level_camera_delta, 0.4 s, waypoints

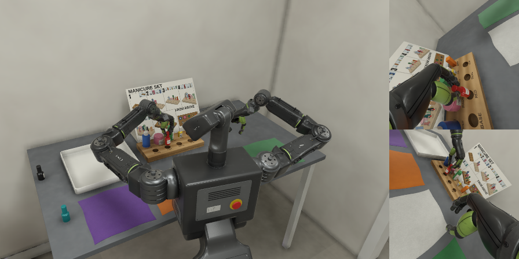R 236 786 1317, 1 100 -2, -89 1 45, 38, tips 15 20 124, 24 73 125, 6 73 125, -10 41 65, -21 39 59. L -99 850 1373, 4 100 7, -65 8 -75, 11, tips 14 -31 124, 24 -56 125, 6 -58 126, -10 -43 56, -22 -42 51. Base. Camera 967, 2 51 86, 100 -5 0

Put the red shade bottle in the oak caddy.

R500500500500500500499t500499500i500500500m500500500r500500500l500500500 L501504499499500501489t500485495i499506498m499508496r499501501l501500500
